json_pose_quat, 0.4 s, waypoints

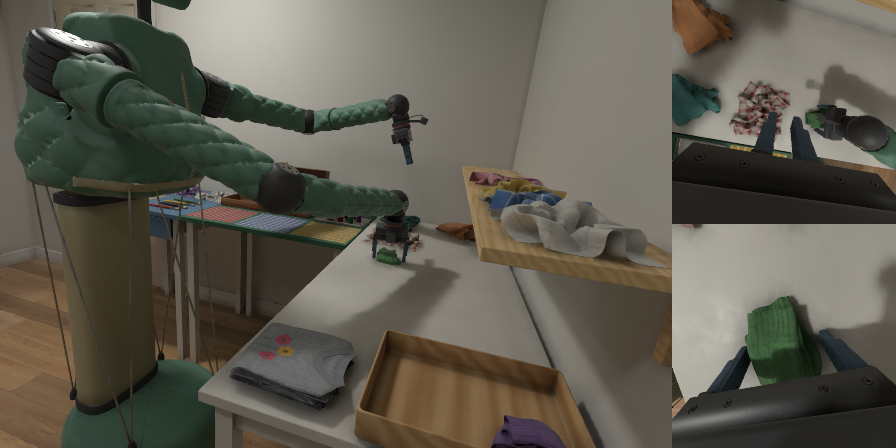R 757 367 794, -2 20 -98, 99 12 0, 95. L 763 552 1123, 34 -1 -94, 0 -100 1, 20. Base. Camera 931 -849 1213, -29 92 -25, 94 32 8
{"right": {"position": [0.757, 0.367, 0.794], "rotation": [0.076, -0.660, -0.744, -0.067], "gripper": 0.095}, "left": {"position": [0.763, 0.552, 1.123], "rotation": [0.003, 0.985, 0.002, 0.171], "gripper": 0.020}, "base": [0.000, 0.000, 0.000]}

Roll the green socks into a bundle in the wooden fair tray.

{"right": {"position": [0.757, 0.367, 0.793], "rotation": [0.081, -0.660, -0.744, -0.070], "gripper": 0.086}}
